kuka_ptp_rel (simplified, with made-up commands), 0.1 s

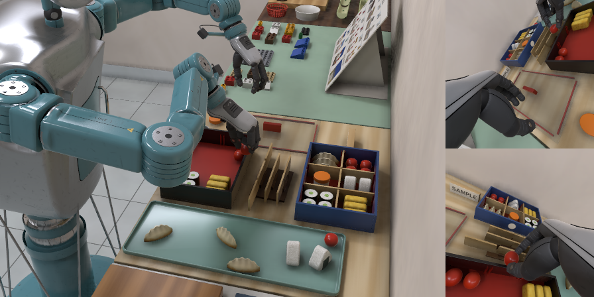R joints 92 15 -83 109 43 -107 119, 530 -23 892, 11 18 -98, 85 -52 0, 10, tips 15 29 125, 16 65 126, 7 44 68. L joints 97 68 -81 112 86 -57 5, 529 259 911, 0 0 -100, -77 64 0, 40, tips 15 -20 124, 21 -74 125, 4 -74 125. Torso joints 203. Base. Camera 550 -1079 1590, -6 83 -55, 100 6 -1

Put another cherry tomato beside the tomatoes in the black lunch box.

R: PTP_REL {A1 2.73, A2 -4.39, A3 -2.97, A4 -2.20, A5 3.12, A6 0.42, A7 5.47}
R: GRIP(0.0)
L: GRIP(39.8)
